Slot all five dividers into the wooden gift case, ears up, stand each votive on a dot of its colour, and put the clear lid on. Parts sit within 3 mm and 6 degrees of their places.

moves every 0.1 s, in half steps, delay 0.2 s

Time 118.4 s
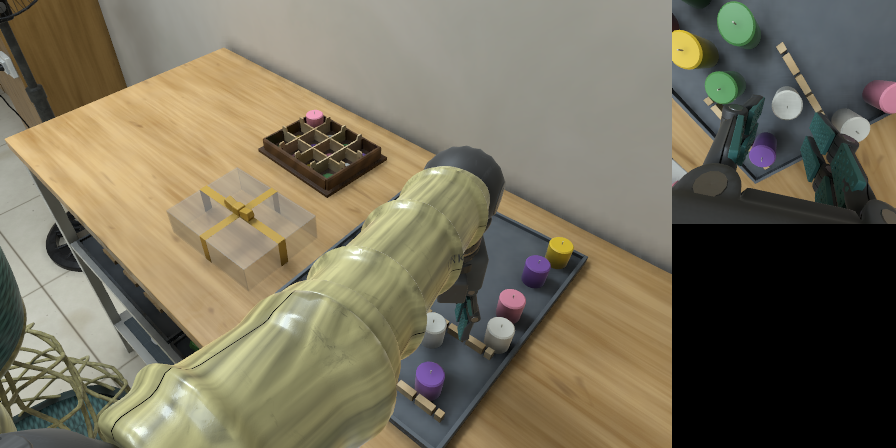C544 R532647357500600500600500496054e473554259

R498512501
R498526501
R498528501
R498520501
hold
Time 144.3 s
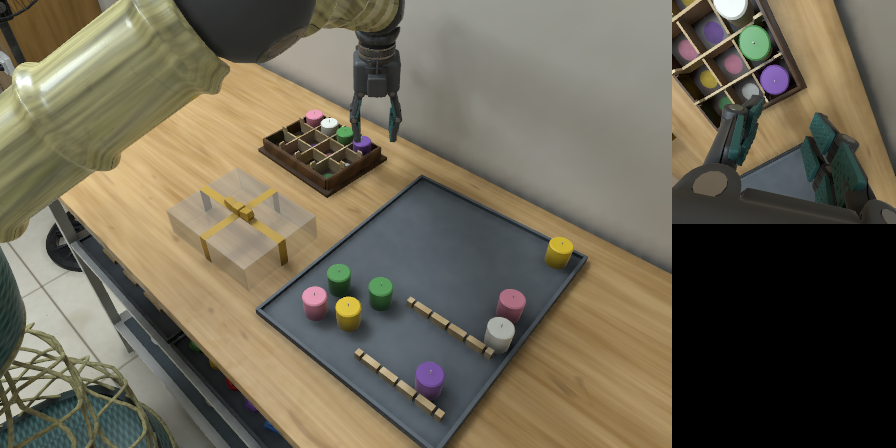C544 R518640462501600501600499498054e483538355

R574496429e517514448
R574500429e515516452
R574500429e514518455
R572500430e514518458
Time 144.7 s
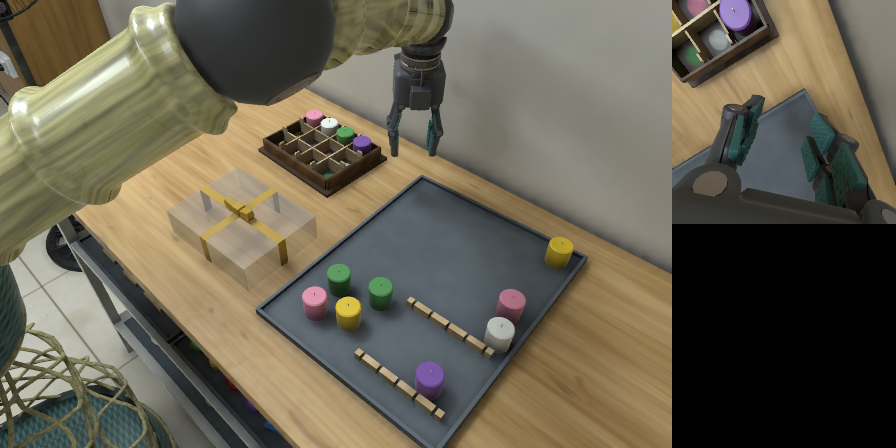C544 R534638446500600501600500498054e486540343

R574500429e513520461
R574500429e513522463
R574500429e512522466
R572498430e512522469
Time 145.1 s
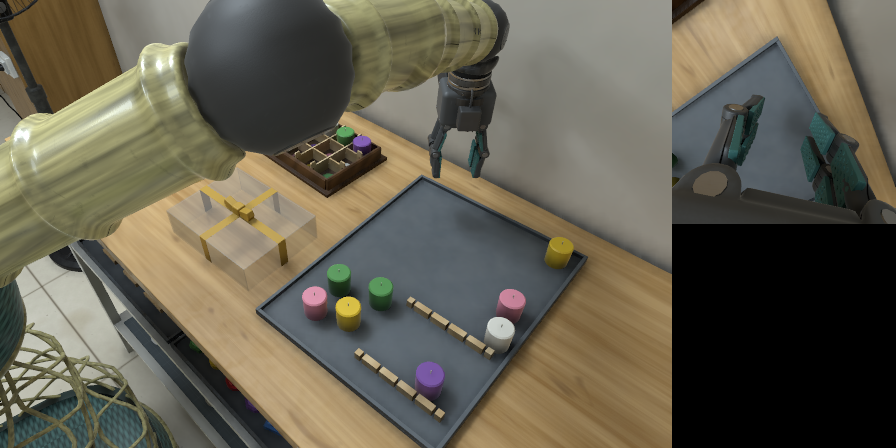C544 R551638430500600501600500498054e489545333

R572500430e511522475
R574502429e511524477
R574508431e511528482
R570512434e512530486
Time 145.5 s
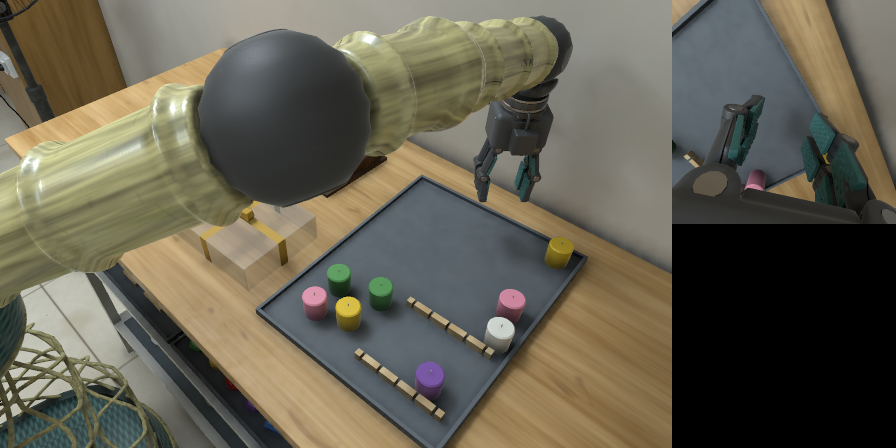C544 R567638414500600501600500498054e492550326

R562518440e513532491
R551524451e512530496
R534528468e510524500
R517530483e509522499
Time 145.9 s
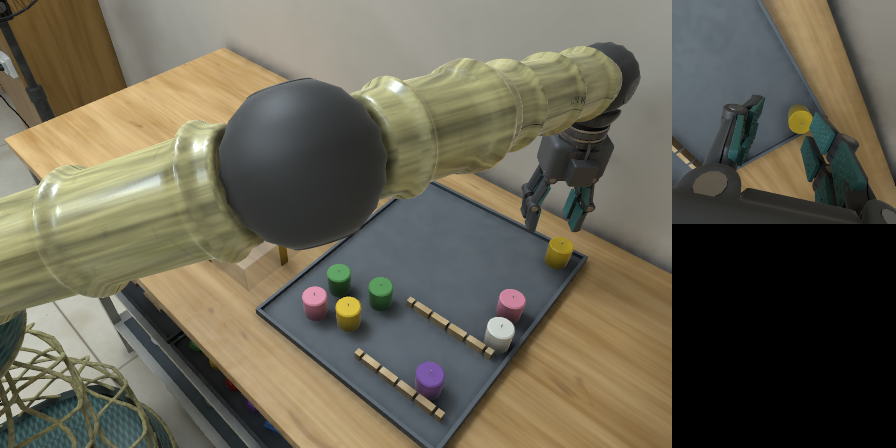C544 R583641400500600501600500498054e495557322

R505518494e504512499
hold
hold
hold
